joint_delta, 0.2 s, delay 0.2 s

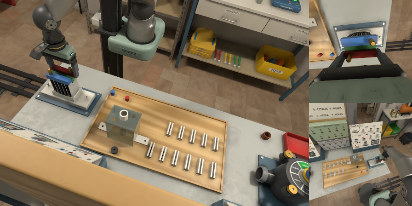R joints 83 26 -35 110 19 50 -37, -134 -437 149, 0 0 -100, -100 2 0, 94. Torso joints 575. Base. Camera 296 -895 757, -7 59 -81, 95 28 13

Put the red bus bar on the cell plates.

R500500500500500501500510 B500500500
